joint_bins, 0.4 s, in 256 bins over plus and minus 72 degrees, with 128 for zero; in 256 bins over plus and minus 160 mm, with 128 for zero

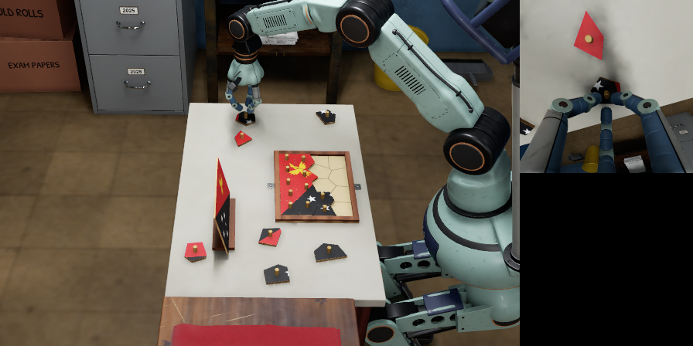R joints 34 34 72 9 63 14, 512 -323 48, 0 0 -100, 63 -77 0, 17, tips 0 -17 147, 14 8 147, -14 8 147. Torso joints 22. Base. Camera 486 1253 1178, -1 -75 -66, -100 0 1

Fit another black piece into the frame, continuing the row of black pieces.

128 130 130 128 124 128 31 128 128 128 128 128 128 128 128 128 128 128 128 128
